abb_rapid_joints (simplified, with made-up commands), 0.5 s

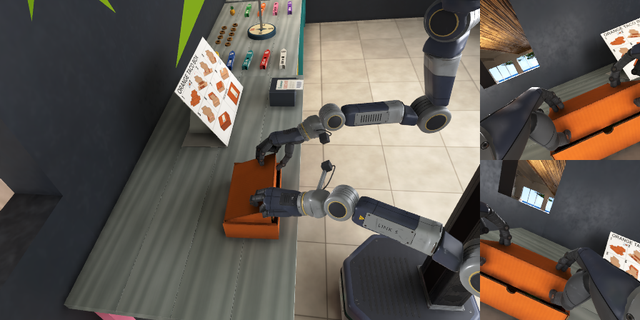R joints 41 -1 -51 94 11 -28 6, 537 -77 116, 42 33 -85, 90 -1 44, 43, tips 15 20 124, 23 75 125, 7 80 125, -10 41 62, -21 40 56. L joints 77 16 -101 94 -3 -27 40, 537 84 117, 42 -33 -85, -90 -2 -43, 45, tips 15 -19 124, 24 -78 125, 6 -79 125, -9 -41 63, -22 -40 57. Torso joints 661. Base. Camera 453 648 874, 17 -69 -70, -98 -12 -12
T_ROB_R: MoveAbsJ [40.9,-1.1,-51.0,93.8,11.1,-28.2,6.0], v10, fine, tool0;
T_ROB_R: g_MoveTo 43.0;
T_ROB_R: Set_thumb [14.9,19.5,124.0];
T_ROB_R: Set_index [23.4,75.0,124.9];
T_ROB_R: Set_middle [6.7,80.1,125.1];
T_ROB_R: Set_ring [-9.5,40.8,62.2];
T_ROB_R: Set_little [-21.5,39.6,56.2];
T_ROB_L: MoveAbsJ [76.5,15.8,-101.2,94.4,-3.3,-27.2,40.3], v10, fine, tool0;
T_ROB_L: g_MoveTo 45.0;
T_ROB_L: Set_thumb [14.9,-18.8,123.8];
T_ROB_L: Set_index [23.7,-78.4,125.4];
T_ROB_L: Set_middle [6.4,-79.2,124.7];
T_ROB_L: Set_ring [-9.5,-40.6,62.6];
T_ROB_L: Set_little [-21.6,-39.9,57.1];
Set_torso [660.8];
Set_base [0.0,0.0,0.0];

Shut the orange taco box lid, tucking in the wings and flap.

T_ROB_R: MoveAbsJ [37.8,8.6,-54.2,96.1,7.4,-47.8,21.6], v80, fine, tool0;
T_ROB_R: g_MoveTo 45.2;
T_ROB_R: Set_thumb [14.8,17.8,124.1];
T_ROB_R: Set_index [23.4,76.9,124.9];
T_ROB_R: Set_middle [6.7,81.6,125.2];
T_ROB_R: Set_ring [-9.5,40.9,62.2];
T_ROB_R: Set_little [-21.5,39.6,57.2];
T_ROB_L: MoveAbsJ [58.7,23.2,-87.0,96.6,8.1,-46.0,41.2], v150, fine, tool0;
T_ROB_L: g_MoveTo 56.2;
T_ROB_L: Set_thumb [15.1,-10.8,124.3];
T_ROB_L: Set_index [23.7,-82.5,125.5];
T_ROB_L: Set_middle [6.1,-83.1,125.1];
T_ROB_L: Set_ring [-9.8,-40.6,65.1];
T_ROB_L: Set_little [-21.6,-39.4,58.6];
Set_base [0.0,0.1,0.0];
